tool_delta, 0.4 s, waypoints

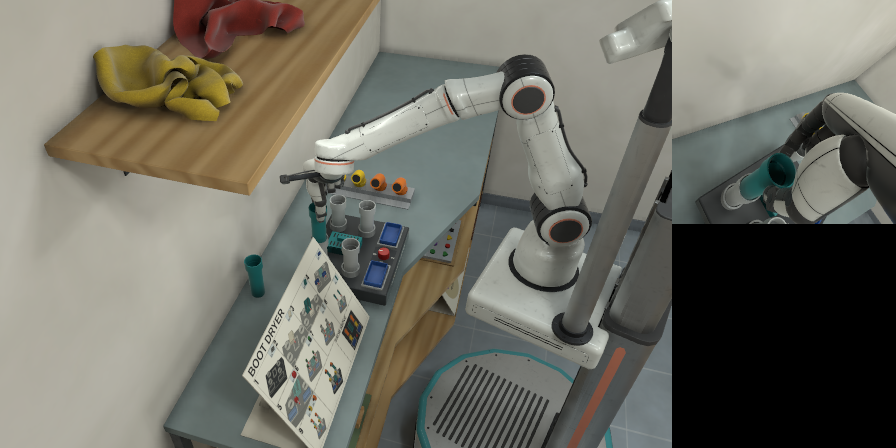R -67 1017 1182, 0 100 0, -21 -1 98, 25, tips 21 35 176, 22 99 178, 9 64 90, -14 60 80, -31 59 72. Base. Camera 1283, -1 67 74, 100 2 0

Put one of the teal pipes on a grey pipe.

R500500500500500500508t500494500i500505500m500500501r500499501l500500501 B500500500
